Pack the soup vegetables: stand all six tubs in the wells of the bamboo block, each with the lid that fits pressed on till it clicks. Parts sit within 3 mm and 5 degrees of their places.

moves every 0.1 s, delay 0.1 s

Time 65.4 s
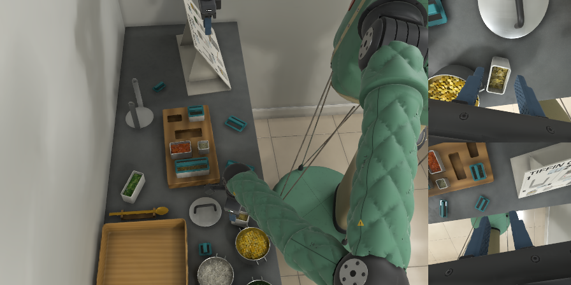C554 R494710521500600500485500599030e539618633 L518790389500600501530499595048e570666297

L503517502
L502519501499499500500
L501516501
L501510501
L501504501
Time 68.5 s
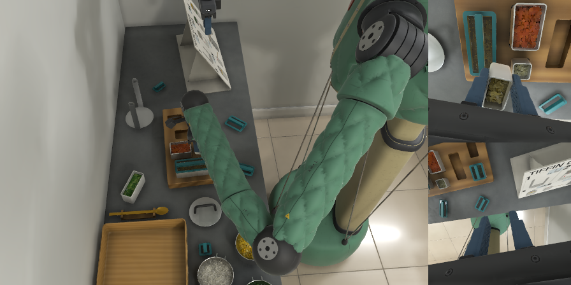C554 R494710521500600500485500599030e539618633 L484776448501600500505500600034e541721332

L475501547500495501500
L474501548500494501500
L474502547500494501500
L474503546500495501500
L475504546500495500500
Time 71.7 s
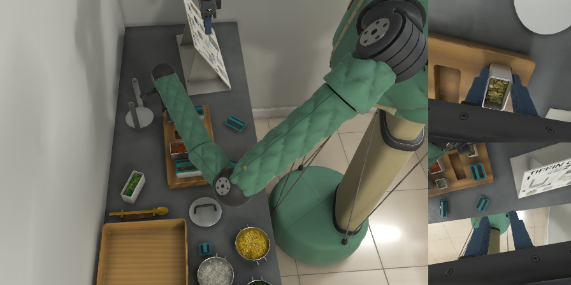C554 R494710521500600500485500599030e539617633 L455794496500600500485500599034e517743386

L501504500
L501504500
L501503500
hold
L501500500
hold
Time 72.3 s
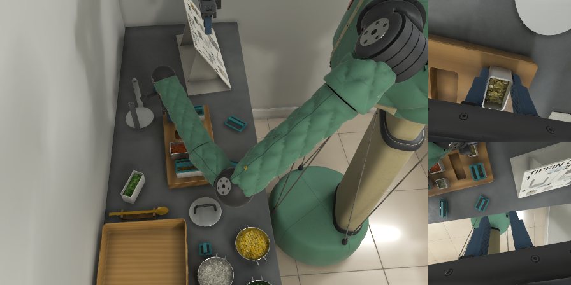C554 R494710521500600500485500599030e539617633 L455797496500600500485500599034e518744386

R501499500
L501498500500500500500
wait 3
L501499500500500500512
hold
hold
L501498500
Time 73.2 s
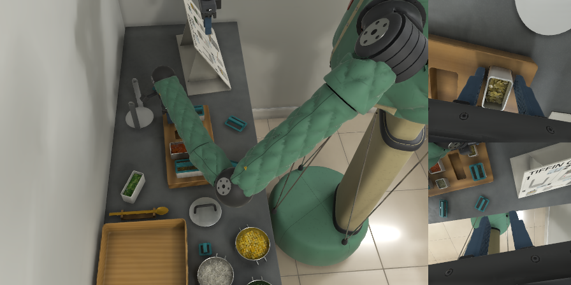C554 R494710521500600500485500599030e539617633 L455797496501600500485500599046e518744386

L501495500
L501486500
L500477497500499501500
L498472491500496501500
L495473481500493500500
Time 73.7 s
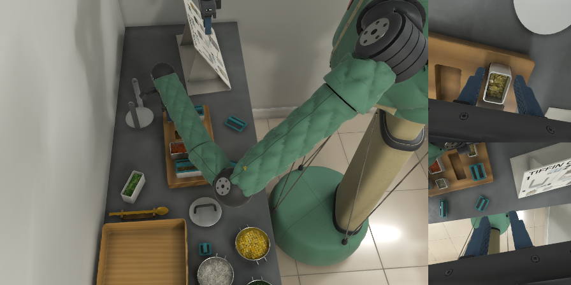C554 R494710521500600500485500599030e539617633 L455792496500600500485500599046e517743385

L490479469500488499500
L487488460500484499518
L486496456500482500500e507495478
L485499454500481500500
L485501455500481500500
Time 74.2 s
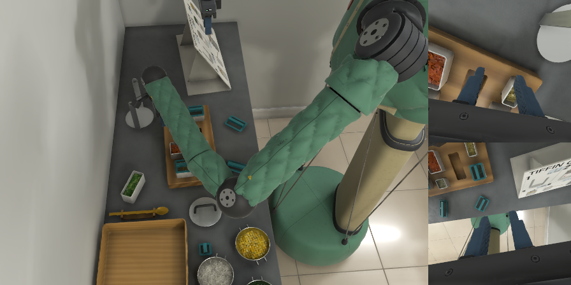C554 R494710521500600500485500599030e539617633 L449784479500600500462500593056e520740374

L485502455500482500500
L485501454499481501500
L486501455499481501500
L485501455500481500500e506494484
L485501455500482500500
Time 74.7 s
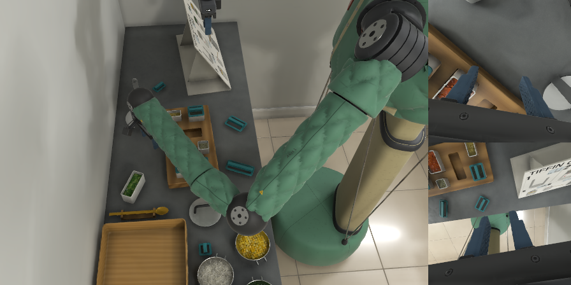C554 R494710521500600500485500599030e539617633 L440785454500600500433500574064e527738362

L485500455500482500500
L485501456500482500500
L486502457499482500500
L486502458499483500500
L489501466500486501500
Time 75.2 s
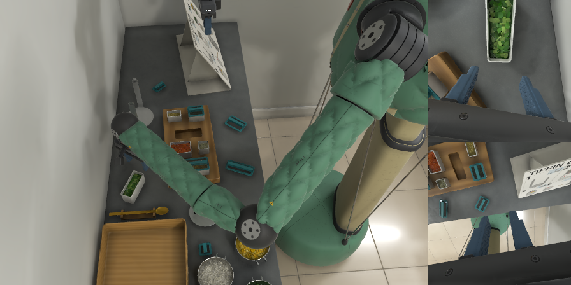C554 R494710521500600500485500599030e539617633 L432787430501600500412501547064e532735352

L492503473500489501500
L496507484499493500500
L498507494
L500504500
hold
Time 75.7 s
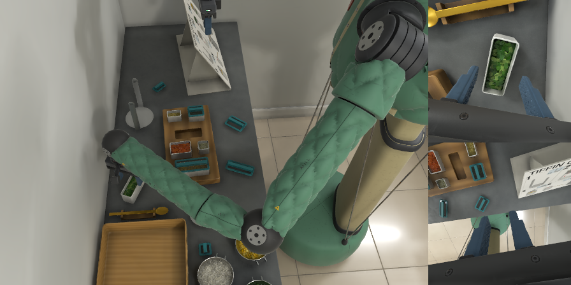C554 R494710521500600500485500599030e539617633 L427790418501600500405501531064e534735349

hold
hold
L502498500
hold
L502497501
hold
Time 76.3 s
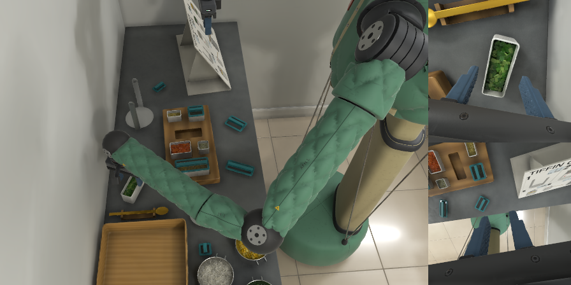C554 R494710521500600500485500599030e539617633 L427791418501600500405501532064e535735349

hold
L502505501
L502512501e497503507
L502517501500499500500
L502517500
